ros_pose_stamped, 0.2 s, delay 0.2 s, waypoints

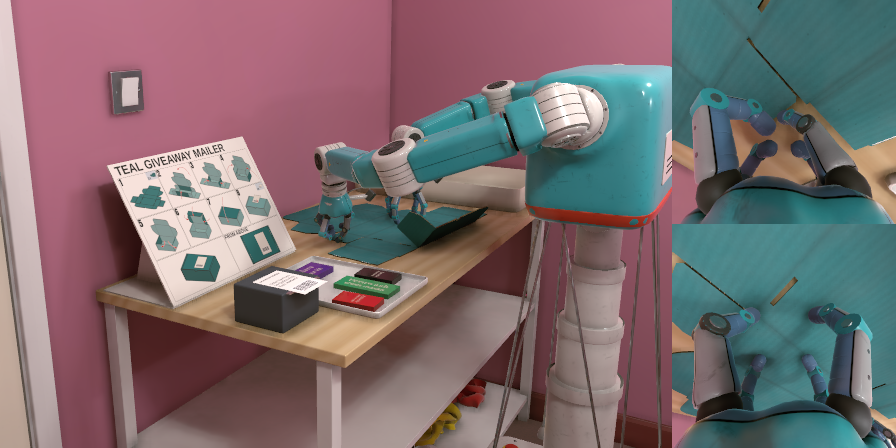R 529 -110 15, 0 1 -100, 11 99 1, 69, tips 0 -42 123, 42 0 123, 0 41 123, -41 0 123. L 586 155 12, 5 -20 -98, -99 8 -7, 5, tips 0 -1 122, 20 0 91, 0 -19 91, -20 0 91. Base. Camera -304 1642 535, 50 -82 -27, -86 -52 0
right_pose: {position: {x: 0.5288, y: -0.1095, z: 0.0149}, orientation: {x: 0.054, y: 0.999, z: 0.004, w: 0.001}}
right_gripper: {position: 0.0695}
right_thumb: {thumb_x: 0.0000, thumb_y: -0.0416, thumb_z: 0.1227}
right_index: {index_x: 0.0423, index_y: 0.0000, index_z: 0.1229}
right_middle: {middle_x: 0.0000, middle_y: 0.0412, middle_z: 0.1230}
right_ring: {ring_x: -0.0414, ring_y: 0.0000, ring_z: 0.1229}
left_pose: {position: {x: 0.5857, y: 0.1554, z: 0.0119}, orientation: {x: 0.672, y: -0.733, z: 0.092, w: 0.051}}
left_gripper: {position: 0.0048}
left_thumb: {thumb_x: 0.0000, thumb_y: -0.0012, thumb_z: 0.1220}
left_index: {index_x: 0.0197, index_y: 0.0000, index_z: 0.0907}
left_middle: {middle_x: 0.0000, middle_y: -0.0194, middle_z: 0.0911}
left_ring: {ring_x: -0.0198, ring_y: 0.0000, ring_z: 0.0906}
base: {forward: 0.0000, left: 0.0000, turn_left: 0.000}

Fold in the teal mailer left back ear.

right_pose: {position: {x: 0.5261, y: -0.1098, z: 0.0005}, orientation: {x: 0.046, y: 0.999, z: 0.006, w: -0.002}}
right_gripper: {position: 0.0701}
right_thumb: {thumb_x: 0.0000, thumb_y: -0.0420, thumb_z: 0.1226}
right_index: {index_x: 0.0412, index_y: 0.0000, index_z: 0.1244}
right_middle: {middle_x: 0.0000, middle_y: 0.0423, middle_z: 0.1230}
right_ring: {ring_x: -0.0426, ring_y: 0.0000, ring_z: 0.1243}
left_pose: {position: {x: 0.5834, y: 0.1399, z: 0.0279}, orientation: {x: 0.656, y: -0.717, z: 0.181, w: 0.150}}
left_gripper: {position: 0.0111}
left_thumb: {thumb_x: 0.0000, thumb_y: 0.0046, thumb_z: 0.1259}
left_index: {index_x: 0.0196, index_y: 0.0000, index_z: 0.0912}
left_middle: {middle_x: 0.0000, middle_y: -0.0193, middle_z: 0.0915}
left_ring: {ring_x: -0.0196, ring_y: 0.0000, ring_z: 0.0912}
base: {forward: -0.0004, left: 0.0000, turn_left: 0.000}
